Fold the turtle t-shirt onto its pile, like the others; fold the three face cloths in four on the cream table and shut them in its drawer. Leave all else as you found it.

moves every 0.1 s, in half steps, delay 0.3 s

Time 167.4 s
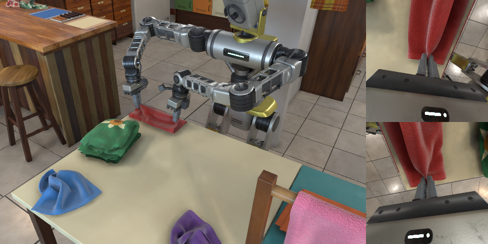C534 R450697570510599490445497416004e460623644 L494697542487599506554502584004e552636488

R505512508502500500500 L507514509502500500500
hold
hold
hold
R502500504500500500510 L502500502500500500510
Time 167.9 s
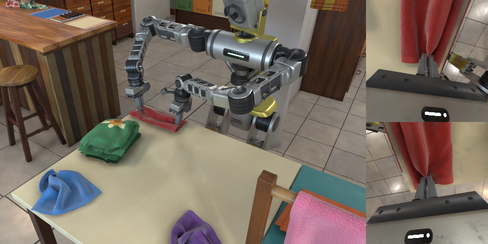C534 R452702574511599492446499416004e460623644 L497702545488599508555500584004e552639489

R503502508500500500519 L504500506500500500519
R505502510 L505500508
R505500508500500500509 L507500511498500500510
R505500508 L507500511
R505500508500500500510 L505500508500500500509
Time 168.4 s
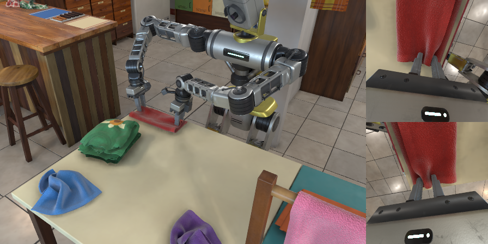C534 R452702575511599492446499416023e461622645 L497702546488599508555500584023e552639489

R505500510 L505500508
R507500511500500500510 L505500510500500500510
R507500509 L505500510
R505500508 L505500508
hold
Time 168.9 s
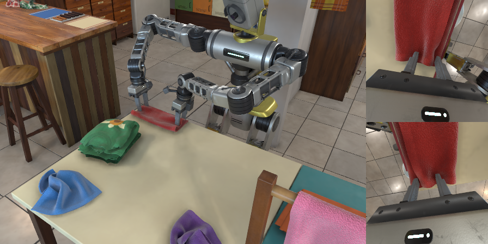C534 R454702578511599492446499416052e463621648 L499702549488599507555500584052e551639490

L502500502
hold
hold
R500484500 L500484500
R500466500 L500466500
R500460500 L500460498
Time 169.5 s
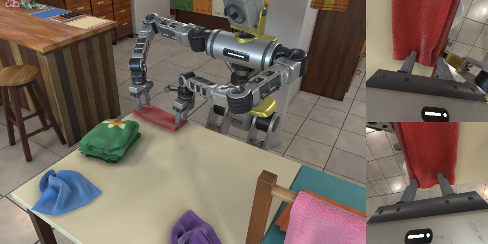C534 R455702579511599492446499416052e464621648 L500702550488599507555500584052e551639490

R500462498500502500500 L502460494
R507470490502514500500 L514466471498502498500
R515478481504524502500 L526468446494502498500
R520482475506528504500 L533470434494502498500
R520482475506530504500 L533470432494504496500
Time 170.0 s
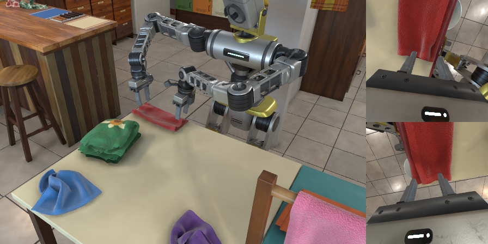C534 R455693578511599492444499417052e465620650 L500693549488599507555500584052e552634487

R518480477504530502500 L533472432492504495500
R517480479504530502500 L533470434492502495500
R520482477506530502500 L535470432492502495500
R520482475506530504500 L533472432494504496500
R520482477504530504500 L533470432494504498500
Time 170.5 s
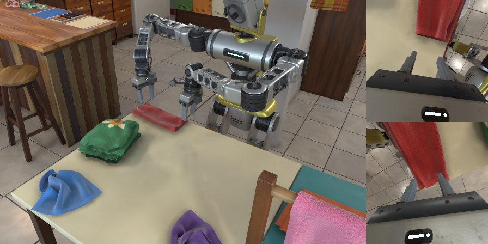C534 R460688572506600494423501436052e462621646 L509684530491600501557504582052e563627475

R518480477504530502500 L533470434492504497500
R518480477506530502500 L533470434492502495500
R520484477506530502504 L531472432494502496500
R528492476504530502500 L525480424490506499500
R534500476504532500500 L518488419488508503500
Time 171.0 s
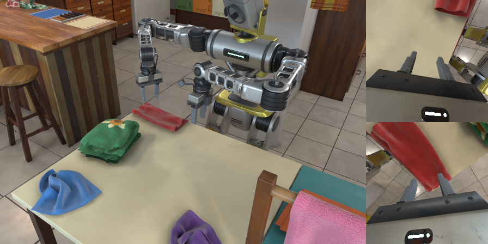C534 R465682566501600498408500461052e456624637 L518676512494600495560508580052e577621466

R534506476504532500500e479508456 L514492415488508505500
R536506476502532498500e483502457 L514492415488508505500
R536504476502532498500 L516490415488508505500
R536506476504532500500 L514490415488508505500
R536506474504532500500 L514492415488508503500
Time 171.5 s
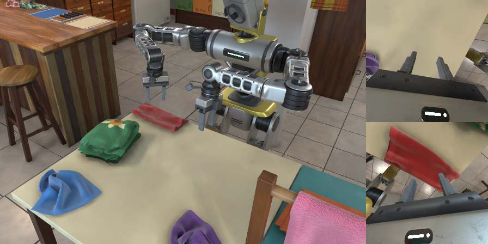C534 R473681559500600502401500490056e450627625 L524671489491599486564516575052e593618461

R536504474502532498500 L514490415488508503500
R536504476502532498500 L514490415488508505500
R536506476504532500500 L514490415488508505500
R536506476504532500500 L514490415488508505500
R536504474502532498500 L514490415488508505500
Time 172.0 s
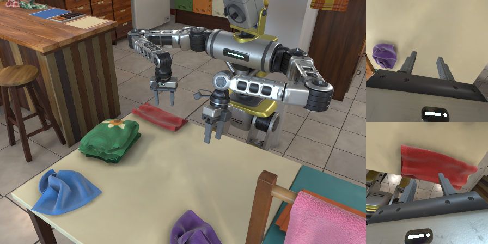C534 R483683552502600504402501521056e447630611 L528669466486596476569527567052e606618459

R536504476502532498500 L516490417488508505500
R534504478504530498500 L513490423488508505500
R521502485502520500500 L507494452492504503500
L503498484
hold
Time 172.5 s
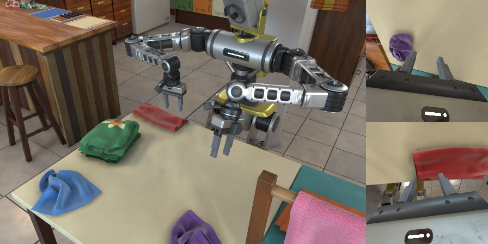C534 R493684545504600507413500549056e446633597 L532666442479592467573538557052e616618459

hold
hold
hold
R502526500500502506496
R504552500499504514500
R506560500499504518500
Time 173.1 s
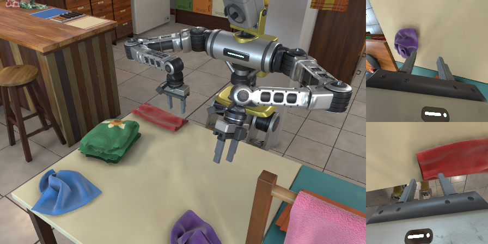C534 R495684544504600507416500555056e446634595 L533666438478591464573540556052e617619459

R506556500497504516500
R504546500497504510500
R500534500
R500528500e502506498
R500524500
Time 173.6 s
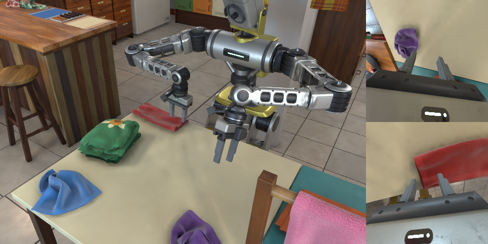C534 R496698544492600506419490557052e448641590 L533666438478591464573540556052e617619459

R500514500
hold
hold
R500500500
hold
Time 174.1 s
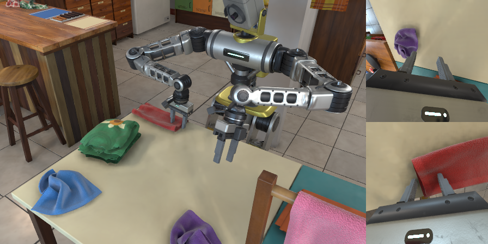C534 R496704544492599506419490558052e448643590 L532666438478591464573540556052e617619459

R500502500
R500504500
R500506500
hold
R500504500
R500504500500500500496
R498506502
R496504504500500500494
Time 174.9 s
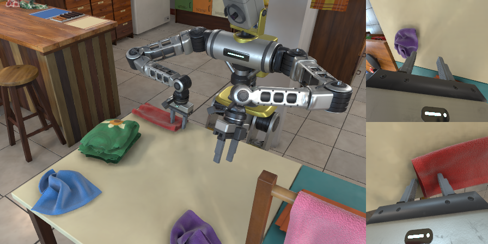C534 R496704544492599506419490558052e449643590 L533665438478591464573540556052e617619459

hold
R496504504500500500497
R494504504
R496506504500500500496
R496506504
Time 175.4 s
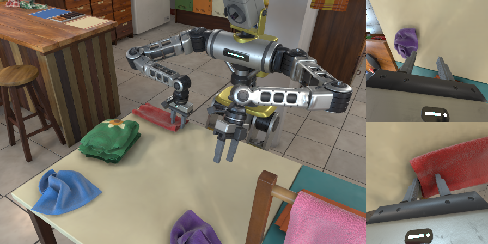C534 R496704545491599506419489558039e448643591 L533666438478591464573540556052e617619459

R496504504500500498496
R494504506
R494506504500500500496
R496506504
R496506504500500500496
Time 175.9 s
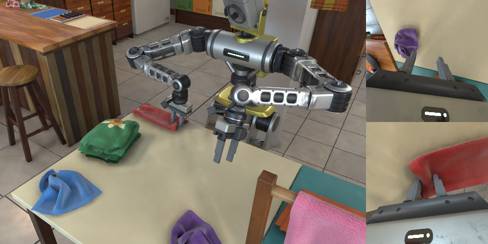C534 R495704545492599506419490558031e448642593 L533666438478591464573540556052e617619459

R494504504
R494504504500500498496
R494506504
R496506504500500500495
R494504506
